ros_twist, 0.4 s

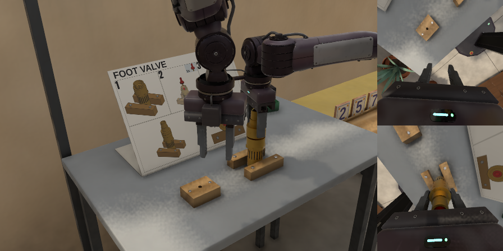R 402 -70 118, 0 0 -100, 72 -70 0, 50. L 383 193 188, 0 0 -100, -96 -27 0, 40. Base. Camera 92 746 552, 48 -76 -44, -86 -52 -5

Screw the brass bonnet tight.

right_twist: {linear: {x: 0.001, y: -0.001, z: 0.000}, angular: {x: 0.00, y: 0.00, z: -0.63}}
right_gripper: {position: 0.062}
left_twist: {linear: {x: 0.000, y: 0.000, z: 0.000}, angular: {x: 0.00, y: 0.00, z: 0.00}}
left_gripper: {position: 0.040}
cmd_vel: {linear: {x: 0.000, y: 0.000}, angular: {z: 0.000}}
